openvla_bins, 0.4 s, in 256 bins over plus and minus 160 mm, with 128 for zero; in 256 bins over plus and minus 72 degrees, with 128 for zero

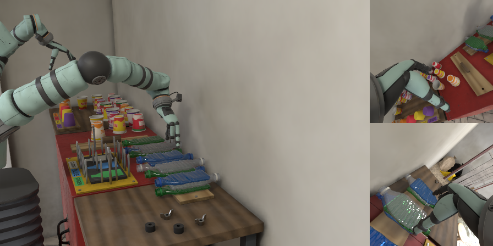R -41 60 1261, 1 97 24, 37 22 -90, 60, tips 13 -11 103, 13 89 104, 5 36 62. L -512 -234 1621, 2 97 25, -84 15 -52, 81, tips 13 10 103, 18 -89 104, 3 -90 105. Base. Camera 506, -2 -97 -25

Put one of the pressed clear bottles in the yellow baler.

134 153 137 129 128 127 192 128 128 128 128 128 128 128 128 128 128 128 128 128 128 128 255 128 128 128 128 128 128 128 128 128 128 128 128
